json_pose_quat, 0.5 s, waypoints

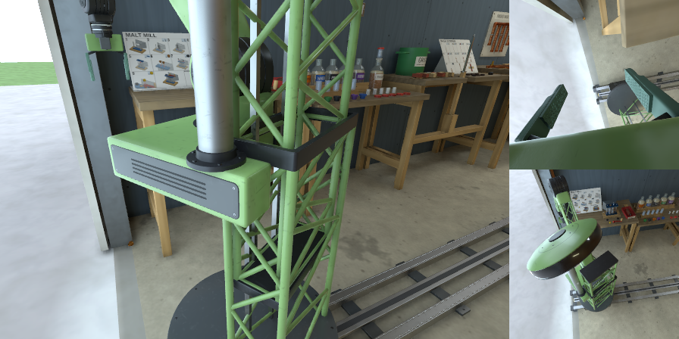R 706 -120 904, 0 0 -100, -48 -88 0, 104. Base. Camera -330 501 1018, 50 -77 -40, -83 -55 1
{"arm": {"position": [0.706, -0.120, 0.904], "rotation": [0.002, -0.969, 0.248, -0.001], "gripper": 0.104}, "base": [0.000, 0.000, 0.000]}

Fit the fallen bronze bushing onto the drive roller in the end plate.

{"arm": {"position": [0.706, -0.121, 0.903]}, "base": [0.062, 0.105, -0.157]}
